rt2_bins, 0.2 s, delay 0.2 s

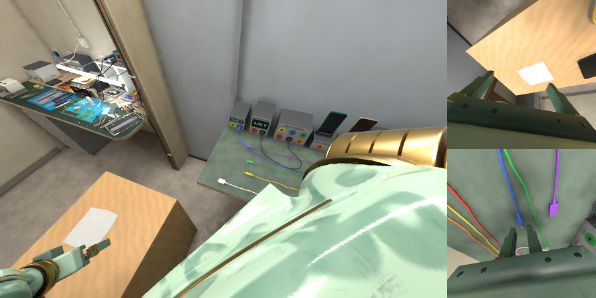R -58 -713 44, -34 -21 -92, 52 -86 0, 22. L 373 239 144, 40 -9 -91, 19 98 -1, 110. Base. Head -40 51. Camera 96 -48 659, 48 -40 -78, -64 -77 0

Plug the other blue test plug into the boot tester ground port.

0 129 128 120 128 128 126 205 128 128 128 128 128 128 0 128 128 128 128 128
